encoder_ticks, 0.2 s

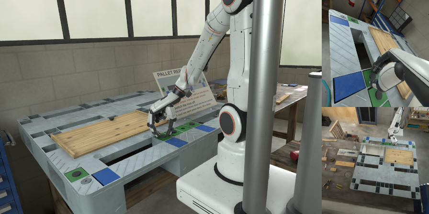R joints 21 -4 138 41 50 -120, 457 -11 1001, 1 0 -100, 70 71 0, 27, tips 21 41 176, 34 89 178, 9 90 178, -14 61 80, -31 59 72. Torso joints 573. Base. Camera -249 589 1396, 73 -62 -28, -66 -75 -6
2287,2008,3613,2511,2621,685,27,21,41,176,34,89,178,9,90,178,-14,61,80,-31,59,72,573,0,0,2048

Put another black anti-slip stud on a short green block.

2288,2008,3613,2512,2622,685,32,21,39,176,34,91,178,9,92,178,-14,62,79,-30,59,73,573,0,0,2048
